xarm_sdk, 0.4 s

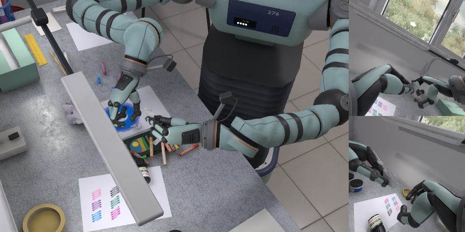R 641 -228 175, 30 25 -92, 86 -48 15, 7, tips 14 25 91, 15 53 92, 6 37 62. L 646 -167 224, -44 -87 -23, -86 48 -16, 0, tips 13 -37 105, 13 -46 106, 5 -38 53. Camera 1223 18 963, -62 -15 -77, -28 96 4
right.set_servo_cartesian([640.8, -227.7, 175.1, 170.6, -21.3, 64.5])
right.set_gripper_position(78)
right.move_thumb(14.4, 25.0, 90.8)
right.move_index(14.7, 53.5, 91.6)
right.move_middle(5.7, 36.6, 62.2)
left.set_servo_cartesian([645.8, -166.7, 224.2, -146.1, -73.9, -152.0])
left.set_gripper_position(0)
left.move_thumb(12.6, -37.0, 105.2)
left.move_index(13.5, -46.3, 106.3)
left.move_middle(5.1, -38.0, 53.0)

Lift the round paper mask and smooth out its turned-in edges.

right.set_servo_cartesian([642.5, -226.6, 176.4, 170.2, -21.6, 65.1])
right.set_gripper_position(80)
right.move_thumb(14.5, 25.1, 90.8)
right.move_index(14.2, 53.8, 91.9)
right.move_middle(5.7, 36.7, 62.4)
left.set_servo_cartesian([661.8, -177.8, 168.0, -146.0, -73.4, -151.6])
left.move_thumb(17.4, -71.5, 85.4)
left.move_index(21.6, -10.5, 84.1)
left.move_middle(5.1, -38.0, 52.9)
